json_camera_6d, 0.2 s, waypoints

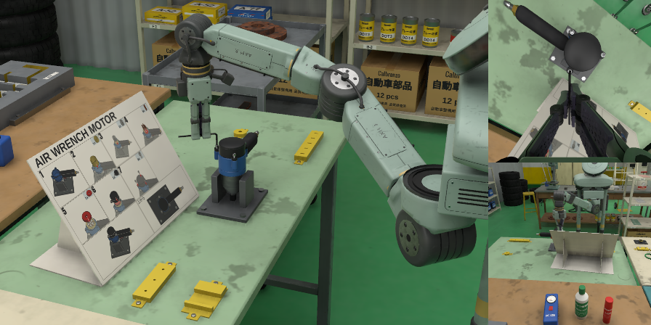R -104 -74 1738, 3 88 47, 21 45 -86, 3. Base. Camera 905, -1 -89 -45
{"arm": {"position": [-0.104, -0.074, 1.738], "rotation": [0.976, -0.126, 0.176, 0.214, 0.454, -0.865], "gripper": 0.003}, "base": [0.000, 0.000, 0.000]}

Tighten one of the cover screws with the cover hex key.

{"arm": {"position": [-0.104, -0.081, 1.753], "rotation": [0.978, 0.060, -0.201, -0.205, 0.468, -0.860], "gripper": 0.000}, "base": [0.000, 0.000, 0.000]}
